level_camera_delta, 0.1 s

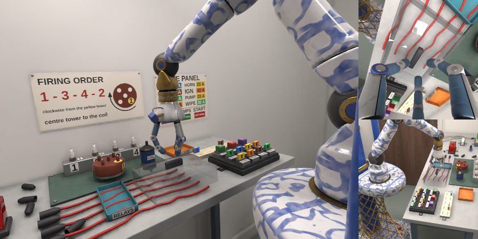R -34 196 605, 0 100 1, -56 0 83, 40, tips 0 -28 147, 24 14 147, -25 14 146. Base. Camera 304, -1 17 99, 100 6 0

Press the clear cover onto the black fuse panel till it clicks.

R499519497500499500501i500500500m500500500
